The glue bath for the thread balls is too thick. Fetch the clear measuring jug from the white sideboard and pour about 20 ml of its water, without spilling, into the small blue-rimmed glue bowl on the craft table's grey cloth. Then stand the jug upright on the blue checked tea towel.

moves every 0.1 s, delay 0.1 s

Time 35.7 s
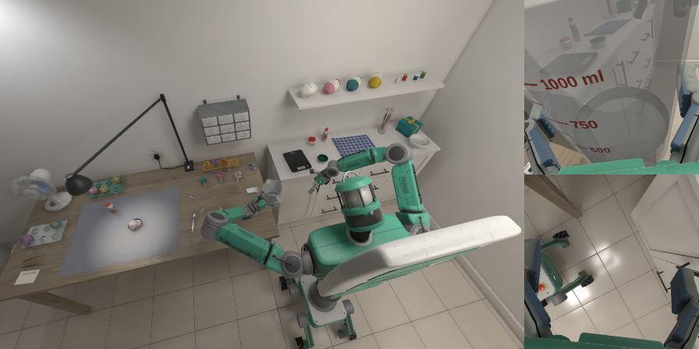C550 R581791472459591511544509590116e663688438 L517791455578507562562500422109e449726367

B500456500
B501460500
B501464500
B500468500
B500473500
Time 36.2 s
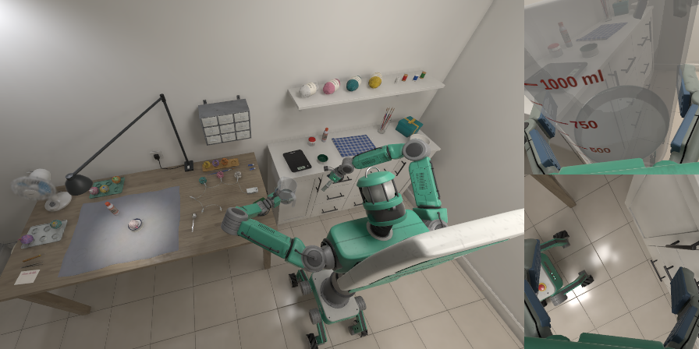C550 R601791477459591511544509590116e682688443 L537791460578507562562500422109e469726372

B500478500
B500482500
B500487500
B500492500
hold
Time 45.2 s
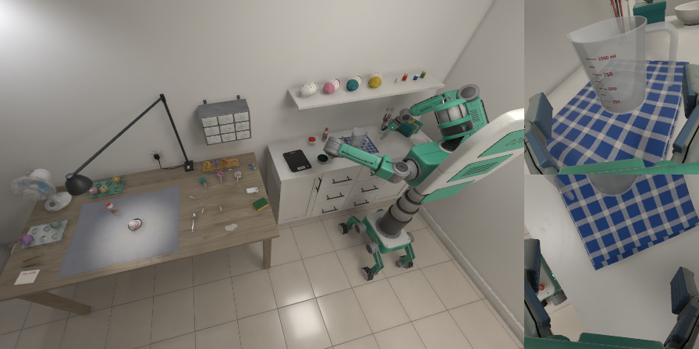C550 R729791597459591510542509591116e812688566 L667799587577506564564500423116e604733500

L494495494
L498496497
hold
hold
hold
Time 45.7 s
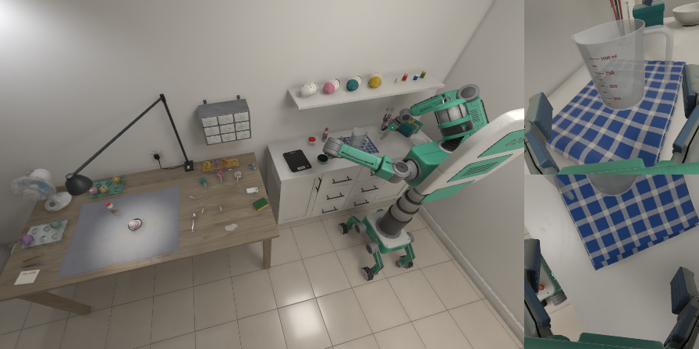C550 R729791597459591510542509591116e812688566 L664798585577506564564500423116e602731497

hold
hold
hold
hold
hold
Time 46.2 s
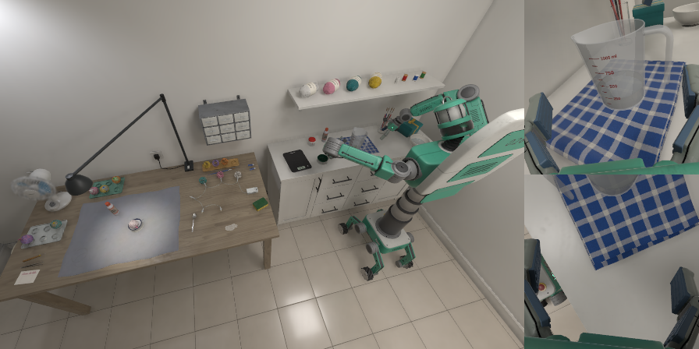C550 R729791597459591510542509591116e812688566 L664798585577506564564500423116e602731497

hold
hold
hold
hold
hold
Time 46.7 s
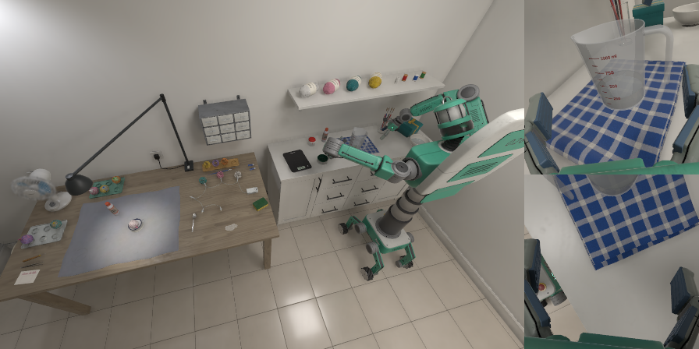C550 R729791597459591510542509591116e812688566 L664798585577506564564500423116e602731497

hold
hold
hold
hold
hold
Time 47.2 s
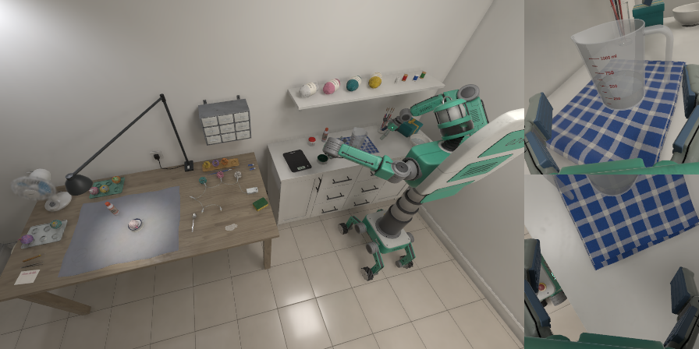C550 R729791597459591510542509591116e812688566 L664798585577506564564500423116e602731497

done
